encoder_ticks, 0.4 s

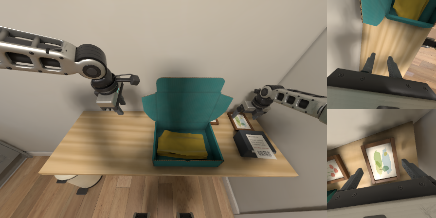R joints 73 51 -96 49 94 -59 2, 546 -478 57, 17 -2 -98, -8 -100 0, 110. L joints 122 42 -124 118 91 -64 -18, 436 170 241, 26 0 -97, -97 0 -26, 35. Torso joints 451. Base. Head 0 45. Camera 121 0 547, 71 0 -71, 0 -100 0
2883,2632,955,2607,3120,1380,2074,110,3434,2527,634,3388,3080,1317,1843,35,451,0,0,2048,2048,2559

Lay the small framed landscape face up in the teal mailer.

2865,2621,960,2585,3124,1393,2063,110,3434,2527,634,3388,3080,1317,1842,35,451,0,0,2048,2049,2559
